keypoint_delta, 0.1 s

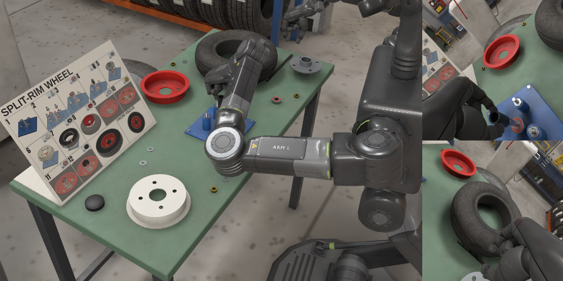R 282 773 1410, 0 100 0, -92 0 39, 11, tips 15 28 125, 15 65 125, 6 43 73, -10 40 66, -21 39 60. L 28 816 1124, -1 100 0, 85 1 -53, 9, tips 15 -29 125, 15 -61 126, 7 -45 64, -10 -42 58, -22 -41 52. Base. Camera 940, 0 66 75, 100 0 0

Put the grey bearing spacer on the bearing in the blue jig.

R500500500496500501504500498t500499500i500500500m500500500r500500500l501500500 L499502500495500505509500495t501491498i501509498m500500500r500500500l500500500 B500500500
